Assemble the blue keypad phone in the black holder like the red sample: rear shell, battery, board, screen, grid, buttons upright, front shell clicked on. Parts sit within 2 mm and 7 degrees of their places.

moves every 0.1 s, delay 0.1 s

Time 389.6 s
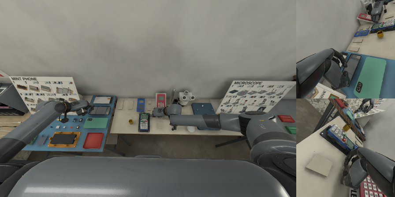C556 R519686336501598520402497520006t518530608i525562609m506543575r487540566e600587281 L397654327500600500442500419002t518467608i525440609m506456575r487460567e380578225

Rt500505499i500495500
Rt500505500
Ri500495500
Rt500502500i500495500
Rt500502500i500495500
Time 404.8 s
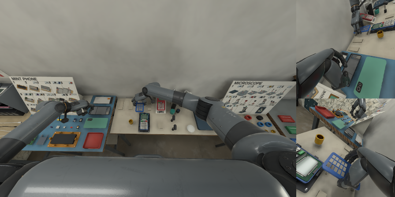C556 R484673357499600501400499502061t516508623i527585625m506585625r487541558e566589298 L398654327500600500442500419002t518467608i525440609m506456575r487460567e380578225

R512498456e536499487
R512500457e533502484
R511501457e529504482
R510502463e523504483
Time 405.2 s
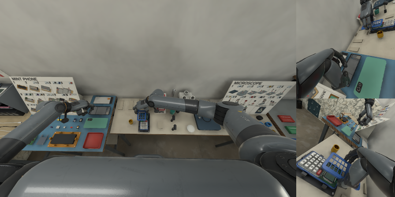C556 R490671336499600500400499502061t516508623i527585625m506585625r487542557e583590293 L398654327500600500442500419002t518467608i525440609m506456575r487460567e380578225

R508504472e516504486
R504508483e507504491
R501509494
R499506499
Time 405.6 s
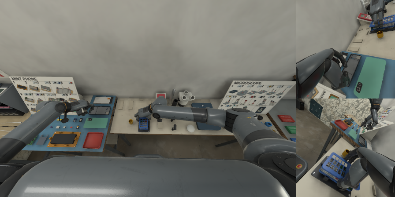C556 R493673324499600500400499502061t516508623i527585625m506585625r487542557e590592287 L397654327500600500442500419002t518467608i525440609m506456575r487460567e380578225

hold
hold
hold
R502500501500501501500
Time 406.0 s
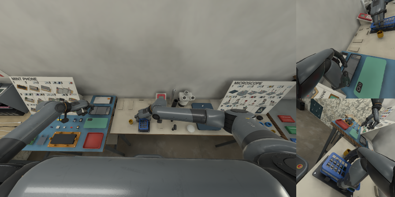C556 R493675323499600500400499502061t516508623i527585625m506585625r487542557e590592286 L398654327500600500442500419002t518467608i525440609m506456575r487460567e380578225

R503502503499501501500
R503503503499501501500
R502504502
R501506500
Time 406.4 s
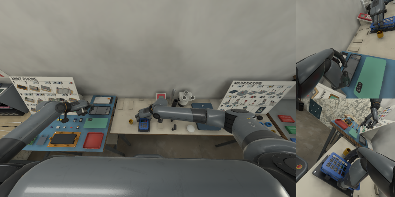C556 R494675324498600499400498503061t516508623i527585625m506585625r487542557e590592286 L397654327500600500442500419002t518467608i525440609m506456575r487460567e380578225

R500506499
R500505500
R500505500
R500506500
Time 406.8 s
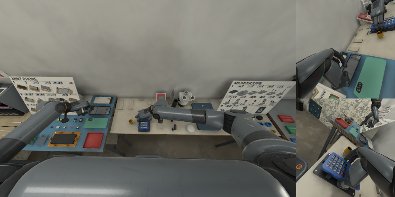C556 R494678324497600499400497503061t516508623i527585625m506585625r487542557e589593286 L397654327500600500442500419002t518467608i525440609m506456575r487460567e380578225

R500500500
Rt503521499m500492499r500501499
hold
R500500500
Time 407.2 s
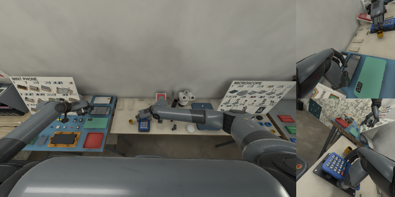C556 R494678324497600499400497503061t516508623i527585624m506585625r486542557e589593286 L397654327500600500442500419002t518467608i525440609m506456575r487460567e380578225

hold
hold
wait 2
R500501502
R499500501
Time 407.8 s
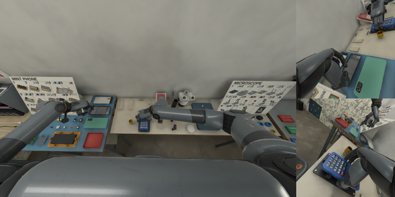C556 R494678324497600499400497503061t517508624i527585624m506585625r486543556e589593286 L397654327500600500442500419002t518467608i525440609m506456575r487460567e380578225

R498500500
R499501498
R500501497
R501500497t501520498
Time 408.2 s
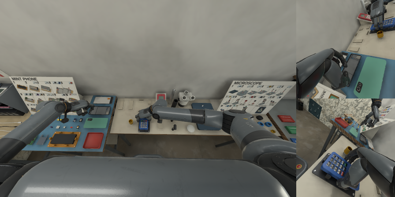C556 R493678324497600499400498503061t517508624i527585624m506585625r486543556e588593286 L397654327500600500442500419002t518467608i525440609m506456575r487460567e380578225

R502500498
R503501500
R502501502
R501500503
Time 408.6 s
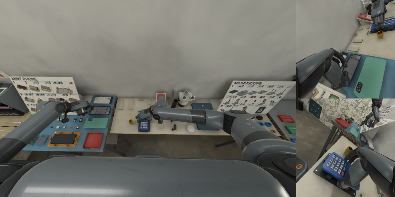C556 R494678324497600499400497503061t516508624i527585624m506586625r486543556e589593285 L397654327500600500442500419002t518467608i525440609m506456575r487460567e380578225

R500500503
R499501501
R499500499
hold
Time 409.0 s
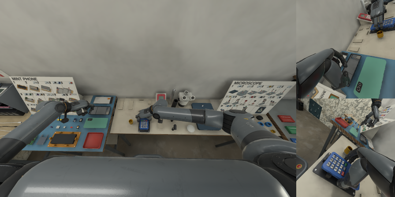C556 R494678324497600499400497503061t517508624i527585624m506586625r486543556e589593286 L397654327500600500442500419002t518467608i525440609m506456575r487460567e380578225

hold
Rt502518499i499490500m500492499
Rt501508500i500496500m500496500
Rt500499500i500501500m500501500
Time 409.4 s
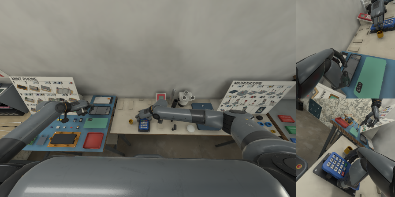C556 R494678324497600499400497503061t517508624i527585624m506586625r486543556e589593286 L397654327500600500442500419002t518467608i525440609m506456575r487460567e380578225

hold
Rt500499500i500502500m500502500
Rt500498500i500502500m500502500
Rt500496500i500504500m500504500
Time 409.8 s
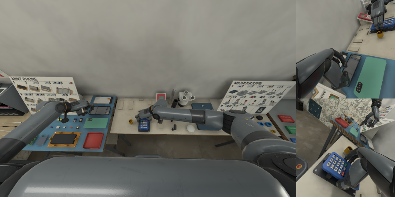C556 R494678324497600499400497503065t517506624i527587624m506587625r486543556e589593286 L397654327500600500442500419002t518467608i525440609m506456575r487460567e380578225

Rt500496500i500504500m500504500r500498504
Rr500497506
Rt500499500m500501500r500498508
hold
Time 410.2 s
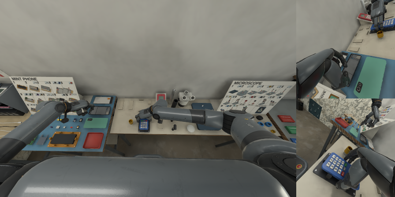C556 R494678324497600499400497503073t517502624i528591625m506591625r487541559e589593286 L397654327500600500442500419002t518467608i525440609m506456575r487460567e380578225

Rr500500505
hold
hold
R500496500
